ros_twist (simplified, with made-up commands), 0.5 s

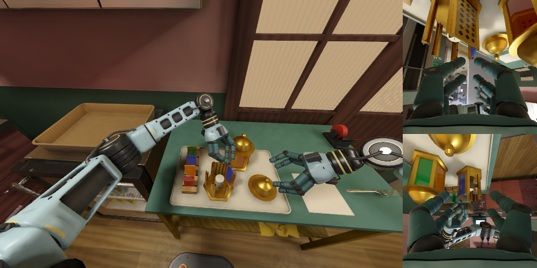R 375 -222 1016, 11 70 -71, -99 16 0, 69, tips 19 -43 131, 19 43 131, -19 43 131, -19 -43 131. L 443 -63 993, -52 -46 -73, 67 -74 -1, 14, tips 19 15 131, 19 -15 131, -19 -15 131, -19 14 131. Base. Camera 135 5 1410, 71 6 -70, 8 -100 0

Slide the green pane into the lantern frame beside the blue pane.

right_twist: {linear: {x: 0.000, y: 0.001, z: 0.000}, angular: {x: 0.00, y: 0.00, z: 0.00}}
right_gripper: {position: 0.070}
right_thumb: {thumb_x: 0.000, thumb_y: 0.000, thumb_z: 0.000}
right_index: {index_x: 0.000, index_y: 0.000, index_z: 0.000}
right_middle: {middle_x: 0.000, middle_y: 0.000, middle_z: 0.000}
right_ring: {ring_x: 0.000, ring_y: 0.000, ring_z: 0.000}
left_twist: {linear: {x: 0.073, y: 0.106, z: 0.001}, angular: {x: -0.02, y: 0.00, z: 0.67}}
left_gripper: {position: 0.014}
left_thumb: {thumb_x: 0.000, thumb_y: 0.000, thumb_z: 0.000}
left_index: {index_x: 0.000, index_y: 0.000, index_z: 0.000}
left_middle: {middle_x: 0.000, middle_y: 0.000, middle_z: 0.000}
left_ring: {ring_x: 0.000, ring_y: 0.000, ring_z: 0.000}
cmd_vel: {linear: {x: 0.000, y: 0.000}, angular: {z: 0.000}}
